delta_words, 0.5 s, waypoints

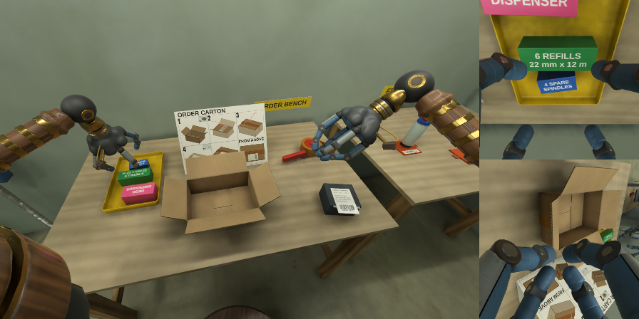R 263 427 465, -69 71 -13, -62 -50 60, 19, tips 0 -19 179, 20 0 179, 0 20 179, -20 0 179. L -484 567 585, -6 96 28, -56 20 -81, 107, tips 0 64 179, 63 0 179, 0 -63 179, -63 0 179. Base. Head 9 45. Camera 730, 0 71 71, 100 0 0

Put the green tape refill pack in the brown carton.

R right 0t500500500i500500501m500500500r500500501 L left 1 down 119 away 3 tipaway 1 open 1t500500500i500500500m500500500r500500500 B500500500
